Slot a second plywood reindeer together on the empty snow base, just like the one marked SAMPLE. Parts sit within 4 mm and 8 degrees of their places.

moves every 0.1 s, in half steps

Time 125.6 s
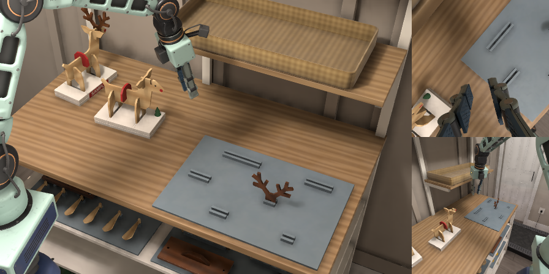C542 R494746575522597511543501410028e406648525

R593528423498556500500
R592532425498556498500
R593536423500556498500
R590542425500554498500
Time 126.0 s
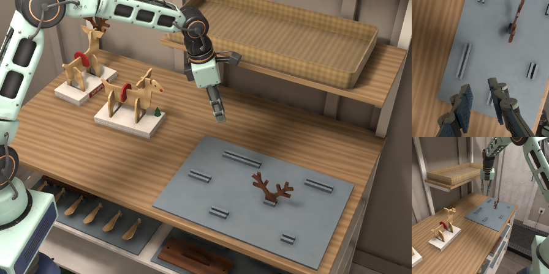C542 R514754558524597501502500400028e416655531

R593552423498552498500
R590564426498550498500
R588572428500546498500
R576572436500538498500
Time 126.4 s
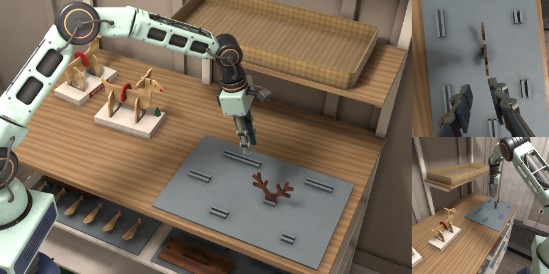C542 R533768542523597491466499406028e433670536

R561566452500528498500
R540552470500518498500
R521538485500510498500
R507518497
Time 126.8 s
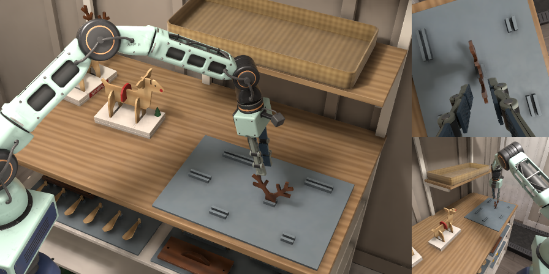C542 R541778536522597488454499411028e443680536

hold
hold
hold
hold
R498508500
